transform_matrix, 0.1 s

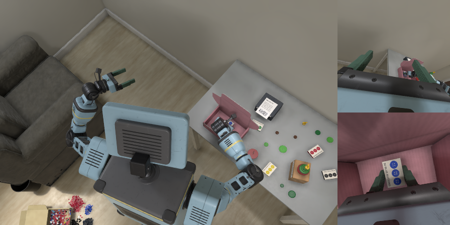R 508 -198 18, 39 -14 -91, -35 -94 0, 47. L 461 342 432, 78 -58 -25, -48 -80 35, 110. Base. Camera -31 -306 1689, 27 27 -92, 38 -91 -15
right matrix: 0.854 -0.345 0.388 0.508 -0.315 -0.939 -0.141 -0.198 0.413 -0.002 -0.911 0.018; gripper: 0.047
left matrix: 0.405 -0.481 0.778 0.461 0.154 -0.803 -0.576 0.342 0.901 0.353 -0.252 0.432; gripper: 0.110
base: 0.000 0.000 0.000

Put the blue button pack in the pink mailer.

right matrix: 0.855 -0.345 0.387 0.508 -0.316 -0.938 -0.140 -0.198 0.411 -0.003 -0.912 0.014; gripper: 0.068
left matrix: 0.406 -0.480 0.777 0.461 0.154 -0.803 -0.576 0.341 0.901 0.354 -0.252 0.431
